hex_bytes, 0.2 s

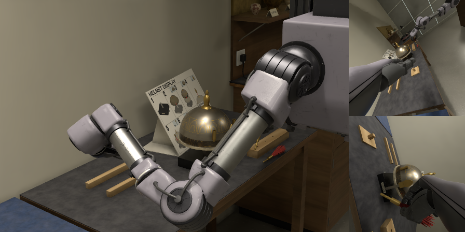R 296 716 1800, -5 81 58, -95 -21 21, 8, tips 15 33 124, 21 55 126, 5 57 125, -12 43 56, -28 40 51. L -160 630 1279, 6 98 18, -39 19 -90, 42, tips 69 -88 86, 30 -140 101, 5 -149 106, -20 -141 101, -44 -119 89. Base. Camera 1674, -1 34 94, 100 3 0

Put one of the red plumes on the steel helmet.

6449507336C353B5F0FFF80080080080080080080080080080080080080080080080080080080080080091E800800800800800800800800800800800800800800800800800800
